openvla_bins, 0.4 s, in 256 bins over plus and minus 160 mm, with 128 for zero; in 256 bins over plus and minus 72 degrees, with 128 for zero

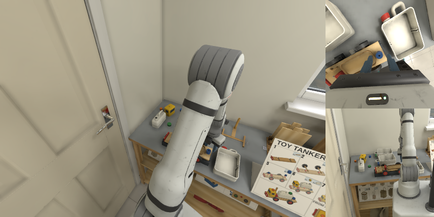R 263 212 776, 10 75 66, 63 46 -62, 42. Base. Head -51 39. Camera 1534, 0 -78 -63

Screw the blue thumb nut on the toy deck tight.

128 144 142 125 123 135 97 128 128 128 128 128
